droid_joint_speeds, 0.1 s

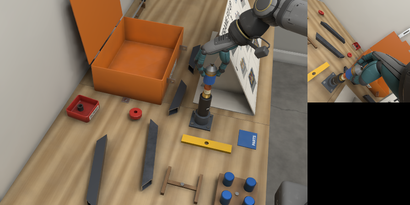R joints 46 4 -1 100 35 56 -67, 412 -240 1055, 0 0 -100, 100 10 0, 24, tips 12 20 104, 21 56 105, 5 56 105. Torso joints 506. Base. Camera 388 436 1608, 17 -68 -71, -96 -27 3

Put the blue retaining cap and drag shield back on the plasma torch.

[0.00, 0.01, 0.00, 0.01, 0.01, -0.01, -0.01, 0.89, 0.000, 0.000, 0.000, 0.000, 0.000, 0.000, 0.000, 0.000, 0.000, 0.000, 0.000, 0.000, 0.00]
